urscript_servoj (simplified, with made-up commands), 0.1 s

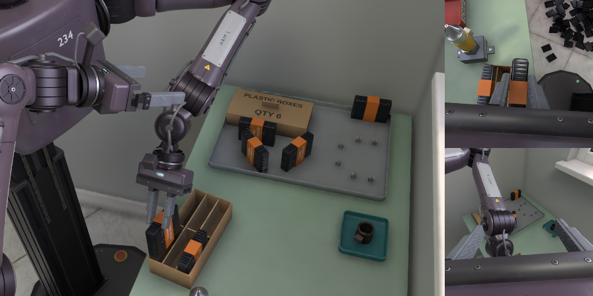R joints 61 26 -26 144 -84 -11 -72, 327 63 478, 29 86 -42, 96 -26 13, 110. L joints 85 50 -117 133 -29 -23 -108, 334 12 145, 19 -56 -81, -98 -18 -10, 27. Torso joints 847. Base. Camera 832 -454 1052, -40 57 -72, 82 58 0
right: servoj([1.0704, 0.4542, -0.4530, 2.5191, -1.4665, -0.1969, -1.2560])
right: rq_move(0)
left: servoj([1.4864, 0.8760, -2.0365, 2.3172, -0.5144, -0.3934, -1.8884])
left: rq_move(193)
set_torso([0.847])
set_base([0.000, 0.000, 0.0000])

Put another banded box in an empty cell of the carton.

right: servoj([1.0697, 0.4543, -0.4529, 2.5187, -1.4662, -0.1969, -1.2569])
left: servoj([1.4804, 0.8781, -2.0392, 2.3030, -0.5142, -0.3761, -1.8937])
left: rq_move(201)
set_base([0.000, 0.000, -0.0002])
